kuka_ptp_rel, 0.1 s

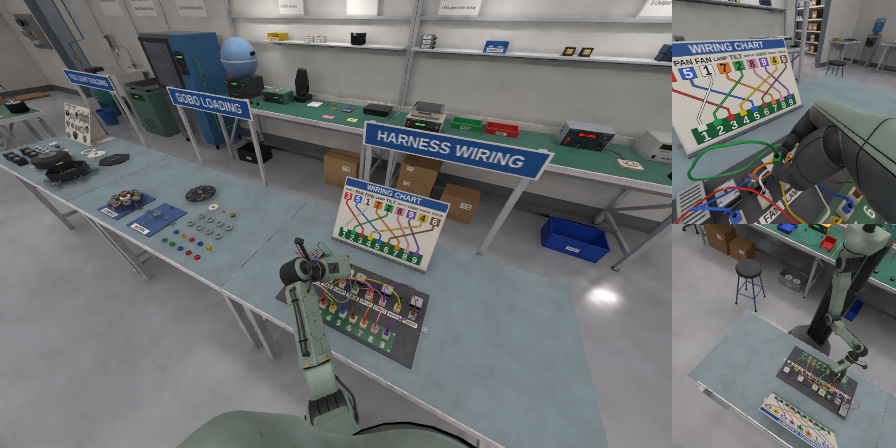R joints -64 16 100 -45 -89 101, 478 460 947, 36 42 -83, 80 -60 4, 2, tips 18 41 148, 22 70 150, 8 54 76, -14 52 68. Torso joints 673. Base. Head 46 42. Camera 89 60 1660, 52 53 -67, 72 -70 0

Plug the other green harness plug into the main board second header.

PTP_REL {A1 -3.54, A2 2.26, A3 -4.02, A4 -2.24, A5 -2.96, A6 8.73}
GRIP(0.0)
